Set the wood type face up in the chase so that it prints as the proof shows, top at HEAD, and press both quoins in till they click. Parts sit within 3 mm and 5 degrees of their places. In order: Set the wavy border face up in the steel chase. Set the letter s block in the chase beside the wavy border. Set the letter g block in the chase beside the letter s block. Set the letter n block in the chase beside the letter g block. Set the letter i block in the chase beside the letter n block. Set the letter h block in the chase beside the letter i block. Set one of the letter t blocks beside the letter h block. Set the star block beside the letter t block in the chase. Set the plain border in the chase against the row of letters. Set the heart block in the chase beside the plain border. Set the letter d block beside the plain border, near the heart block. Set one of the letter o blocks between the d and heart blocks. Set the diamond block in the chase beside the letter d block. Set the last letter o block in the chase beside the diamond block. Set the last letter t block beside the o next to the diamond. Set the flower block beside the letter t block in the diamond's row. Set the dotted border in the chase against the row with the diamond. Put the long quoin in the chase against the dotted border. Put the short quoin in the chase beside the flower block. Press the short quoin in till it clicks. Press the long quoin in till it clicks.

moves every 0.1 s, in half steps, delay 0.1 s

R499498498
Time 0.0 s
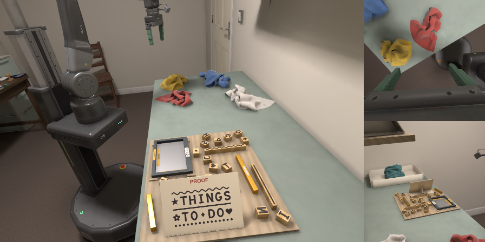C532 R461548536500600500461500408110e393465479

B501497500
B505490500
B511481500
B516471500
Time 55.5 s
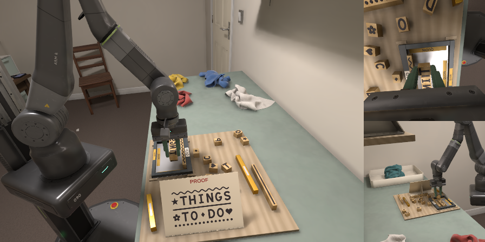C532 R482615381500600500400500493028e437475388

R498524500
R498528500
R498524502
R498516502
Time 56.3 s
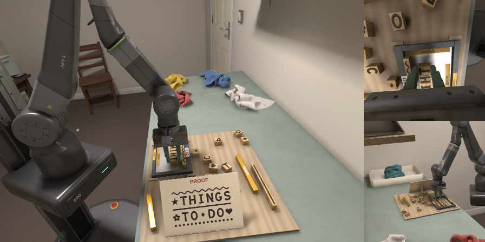C532 R482622381500600500400500493029e443479390

hold
hold
R498480498
R504462502500496500500
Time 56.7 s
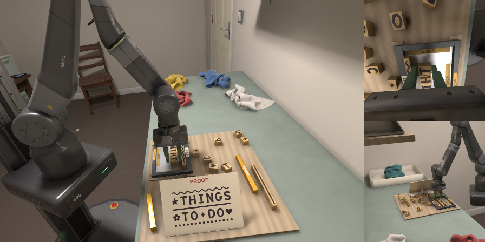C532 R482622382500600500400500493032e443479390

R534464512500478500500
R569476524500458500507
R592488530500440500500
R600496533500428500500
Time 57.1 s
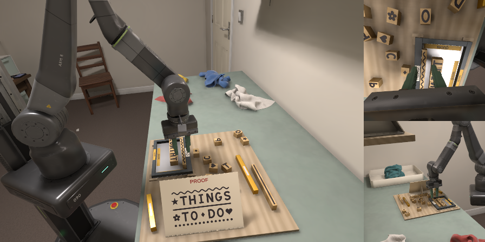C532 R493614385500600500405500470032e441478390

R603500535500422500500
R603500535500422500500
R601498535500422498500
R601498535502422498500
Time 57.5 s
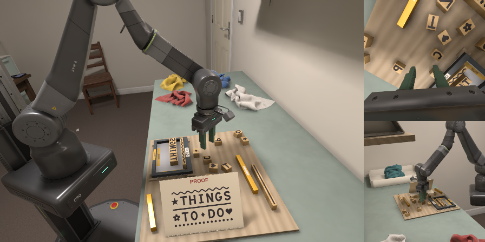C532 R516614393499600500437499422039e452486394

R600498533502422500500
R600500533500424500500
R594500531500430498500
R584502529502438498500
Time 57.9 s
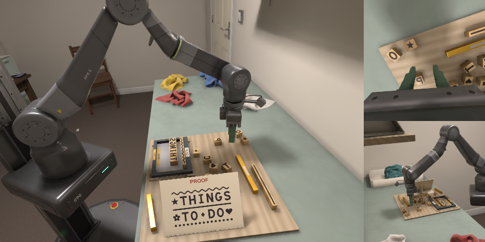C532 R536615400499600500485500401039e464498398

R559508519502460498500
R534514512500482498500
R513508505500494498500
hold
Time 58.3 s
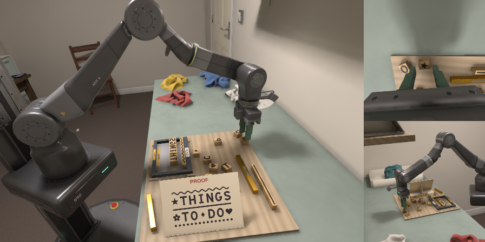C532 R551617405500600500518500402039e472508401

hold
R498498498500500500500
hold
hold
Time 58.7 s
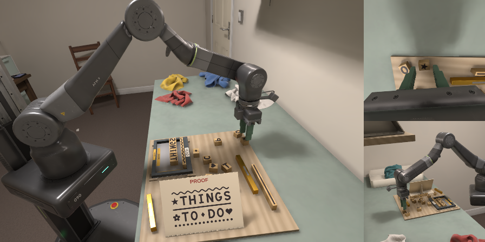C532 R551617405500600500518500402039e472509401

R498498500
hold
R498502500
R496512500
R496518500
R498520498
